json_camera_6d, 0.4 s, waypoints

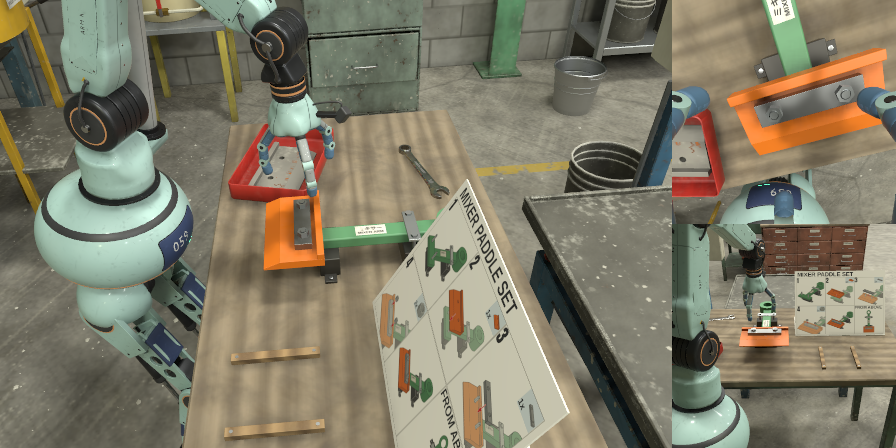R -62 -101 1069, 11 78 62, -69 51 -52, 120, tips 0 -69 147, 59 34 147, -59 34 147. Base. Camera 783, -4 -78 -62
{"arm": {"position": [-0.062, -0.101, 1.069], "rotation": [0.718, 0.370, -0.589, -0.687, 0.510, -0.517], "gripper": 0.120, "thumb": [0.000, -0.069, 0.147], "index": [0.059, 0.034, 0.147], "middle": [-0.059, 0.034, 0.147]}, "base": [0.000, 0.000, 0.000]}

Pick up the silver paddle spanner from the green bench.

{"arm": {"position": [-0.008, -0.146, 1.115], "rotation": [0.946, -0.096, -0.309, -0.174, 0.654, -0.736], "gripper": 0.091, "thumb": [0.000, -0.058, 0.147], "index": [0.043, 0.025, 0.147], "middle": [-0.043, 0.025, 0.147]}, "base": [0.000, 0.000, 0.000]}
